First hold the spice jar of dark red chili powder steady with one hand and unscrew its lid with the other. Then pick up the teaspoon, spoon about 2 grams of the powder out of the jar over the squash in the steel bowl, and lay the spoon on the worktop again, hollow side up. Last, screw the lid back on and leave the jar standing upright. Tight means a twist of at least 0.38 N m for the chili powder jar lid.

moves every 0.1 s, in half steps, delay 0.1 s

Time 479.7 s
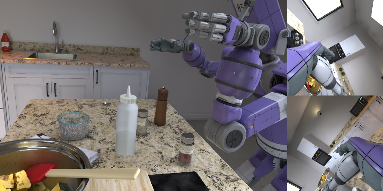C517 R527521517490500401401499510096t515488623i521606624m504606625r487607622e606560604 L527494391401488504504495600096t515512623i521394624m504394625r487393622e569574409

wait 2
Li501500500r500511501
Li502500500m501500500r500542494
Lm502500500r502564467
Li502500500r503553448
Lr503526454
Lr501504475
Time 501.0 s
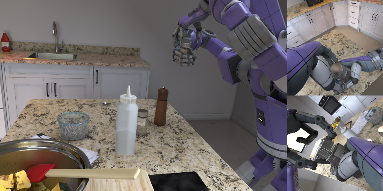C517 R553530486554515417418529451000t516539620i519550621m505545620r489547619e593516597 L546514490513593534599491486056t515489624i524417626m507418625r490459566e572506406

L502500499514598535500
L499502498514600535500
L497500499514596535500
L498500501514596535500
L501502502513600538500
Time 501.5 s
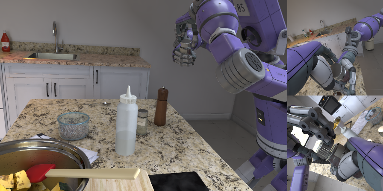C517 R553530486554515417418529451000t516539620i519550621m505545620r489547619e593516597 L546514490513593534548524416056t515489624i524417626m507418625r490459566e566527401

L500502500512598536500
L500502500512600536500e481494563
L499502503512598536500e490460558
L501498502510572528500e497454541
L500498500505534515500
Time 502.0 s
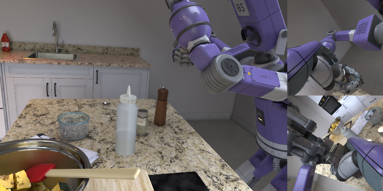C517 R553530486554515417418529451000t516539620i519550621m505545620r489547619e593515597 L546515490514593534456536418056t515489624i524417626m507418625r490459566e560530417

L499500498501508504500
hold
Lt500495500i500505500m499505500
hold
Li500505500
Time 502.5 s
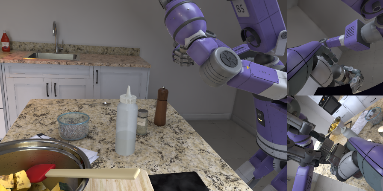C517 R553530486554515417418529451000t516539620i519550621m505545620r489547619e593516597 L546514490513593534441535427055t515488624i524418626m507418625r490459566e560527420

Lt500496500i500505500m500504500
L500500500t500496500i500505500m500504500
Lt500496500i500505500m500504500
Lt500496500i500506500m500504500
Lt500496500i500506500m500504500
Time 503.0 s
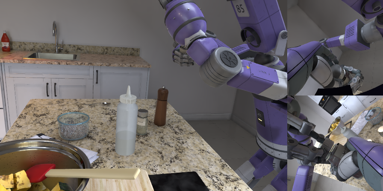C517 R553530486554515417418529451000t516539620i519550621m505545620r489547619e593516597 L546515490513593534442535427040t515481624i524427626m506425625r490459566e560527420

Lt500496500i500506500m500499500
Lt500491498i499505499m500504499
Lt502474492i498512496m500512496r500500497
Lt504460484i497520493m500520493
L500500500497474491500t505458482i497522492m499520492r500500497
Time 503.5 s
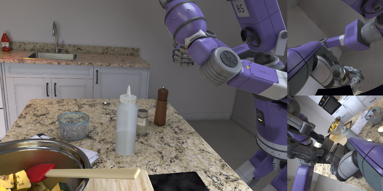C517 R553530486554515417418529451000t516539620i519550621m505545620r489547619e593516597 L546515490513593534442535427033t515477624i524430625m506427625r490459565e560527420

L500500500490436478500t505458482i497524492m499522492r500500497
L501500497487412468500
L501498497488406466500r500500497e537482411
L499500498488404464500r500500497
L499500498488404464500
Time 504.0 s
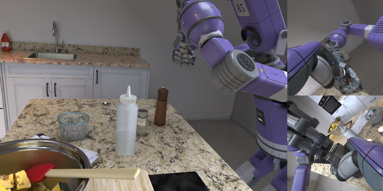C517 R553530486555514418418529451000t516539620i519550621m505545620r489547620e593516597 L546514490513593534505534406032t515476624i524430625m506428625r490459560e564527404

L499502498491426473500r500499497
L499500498496464489500
hold
Lr500499499
hold
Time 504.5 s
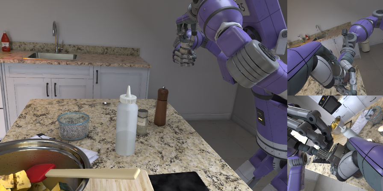C517 R553530486555514418418529451000t516539620i519550621m505545620r489547619e592515597 L546514491513593535548525416032t516476624i524430625m506428625r490458557e571519395

L499498498
L499496496
L499496496497500499500
hold
hold
hold
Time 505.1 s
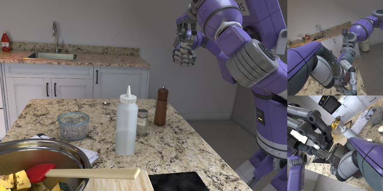C517 R553530486555515418418529451000t516539620i519550621m505545620r489547619e592515597 L546514490513593535548525416032t516476624i524430625m506428625r490458556e571519396

hold
hold
R500500500500500500500 Lt503458482r500499499
hold
hold
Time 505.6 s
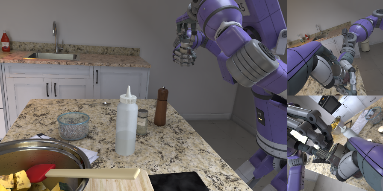C517 R553530486555515418418529450000t516539620i519550621m505545620r489547619e592515597 L546514490513593535548525416032t516477624i524431625m506428625r490457556e571519396

hold
Rt503526488i500487495m500498499r500499500
Rt501510496i500495498m500499499r500499500
Rt500499500i499500500m500501500r500501500
Ri497501500
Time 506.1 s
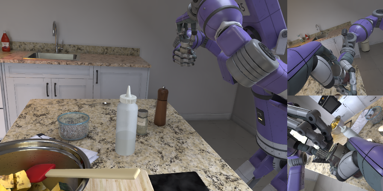C517 R553530485555515418418530450000t517538621i522550622m505544620r489547620e592515597 L546514490513593535548524416032t516477624i524431625m506428625r490457555e571519396

Rt499500500i499502500m500503501r500502500
Rt499500500i500502500m500503501r500503500
Rt499497500i500505500m500508501r500506500
Rt498487502i501516502m500519503r499519502
Rt498477502i501526502m500524503r499527502
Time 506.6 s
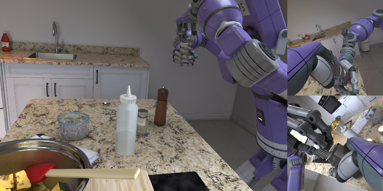C517 R553530486555515418418529450003t517534622i519555622m505549621r489551620e592515597 L546514490513593534548524416032t515477624i524431625m506428625r490457555e571519396

Rt499476502i502533501m499526503r500522502
Rt500486501i501516501m499519502r500513500
Rt500496501i501504501r500509500
Ri500495501
hold
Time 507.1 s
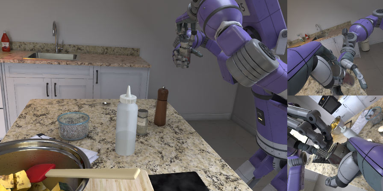C517 R553530486555515418418529451058t515510624i521586625m504581625r488579622e592515597 L546514490513593534548524416032t514477624i524431625m506428625r490457555e571519396

Rm500501500
hold
hold
R496496506506498504500t500498500i500502500m500503500r500502500
R492494513511496509500t500492500i500508500m500508500r500508500
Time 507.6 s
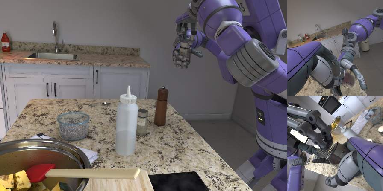C517 R553530486555515418418529451056t515511625i521582626m504582625r488583622e592515597 L546514490513593534548524416032t514477624i524431625m506428625r490457555e571519396

R486490520520494514500t500488500i500512500m500512500r500512500
R482488523525490517500
R481486524529490518500
R481486524530490519500
R482486523530490519500
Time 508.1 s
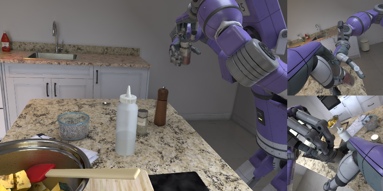C517 R549528491557536426418528451079t515500625i521594626m504594625r488595622e593507594 L546514490513593534548524416032t514477624i524431625m506428625r490457555e571519396

R484488522527490518500
R487490517522492516500
R489494512515494512500
R496496506508496506500
hold
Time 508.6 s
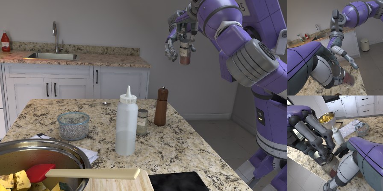C517 R545526497555559441417527450080t515499625i521594626m504594625r488595622e594499589 L546514490513593534548524416032t514477624i524431625m506428625r490457555e571519396

R500500500
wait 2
Rt500499500i500502500r500499500
Rt500496500i501506500m500504500r500482497
Rt500492499i502508500m501508500r501457482
Rt500491498i502507499m502510500r502449458
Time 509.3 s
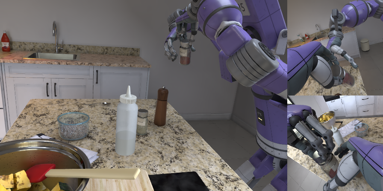C517 R545526497555560442418527450083t515498625i521597626m504595625r488591622e594498588 L546514490513593534548524416032t514477624i524431625m506428625r490457555e571519396

Rt500493499i502506499m502508500r502466451
Rr502486465
Rr501497486
Rm500501500r500499494
Rt500506501i500498500m500497500r500500496
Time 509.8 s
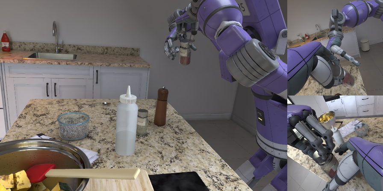C517 R545526497555560442418527450096t515488623i524604625m506606625r490540570e594498588 L546514490513593534548524416032t514477624i524431625m506428625r490457555e571519396

R501502497t500512502i500492501m500492500
Rt500515501i500489500m500488500
R503502497t500513500m500488500
R503502497t500510500m500488500
R503504497t500505500i500495499m500488500
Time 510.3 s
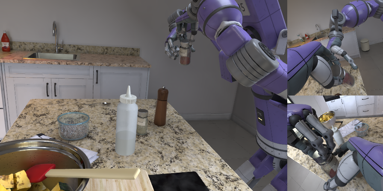C517 R546526497555560442418527450075t515503625i523592627m506595625r490540566e594498588 L546514490513593534548524416032t514477624i524431625m506428625r490457555e571519396

R503504497t500506500m500495500
Rt500504500i500495500m500495500
R501502497i500495500
R501502497i500495500
R503504497t500505499i500497500m500497499r500500499
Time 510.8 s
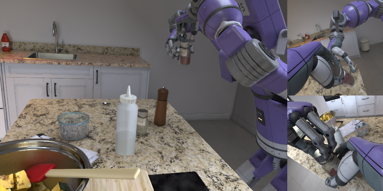C517 R546527496555560442418527450059t515511625i523586625m506584625r490540566e594498588 L546514490513593534548524416032t514477624i524431625m506428625r490457555e571519396

R503504497t500500499m500499500
R503502497t500499500i500499500
R501502497
R501502497r500500501
Lt506458481m500522491
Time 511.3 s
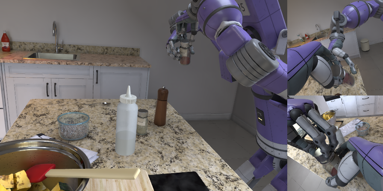C517 R547528495555560442418527450056t515511624i523582625m506582625r490540566e594498588 L546514490513593534548524416032t514477624i524431625m506428625r490457555e571519396

R502500499
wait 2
Rt500503500i500497500m500497500
Rt500505500i500495500m500495500
Rt500505500m500495500
Rt500505500i500495500m500495500
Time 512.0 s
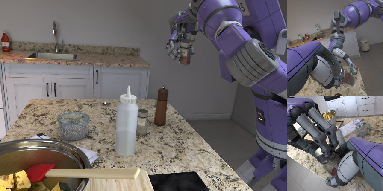C517 R547528495555560442418527450052t515513624i523580625m506580625r490540566e594498588 L546514490513593534548524416032t515477624i524431625m507428625r490457555e571519396

Rt500504500i500495500m500495500
Rt500504500i500495500m500499500
Rt500501500i500499500m500499500
Rt501517497i499492499m500492498r500500498
Rt503533490i499484496m500483494r500500497
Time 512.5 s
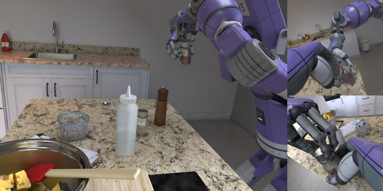C517 R547528495555560442418527450044t515517625i524575626m506577626r490540566e594498588 L546514490513593534548524416032t515477624i524431625m507428625r490457555e571519396

Rt504544483i498477493m499477491
Rr500500497
Rt504543483i498476493m499476491r500500497
hold
Rr500500497
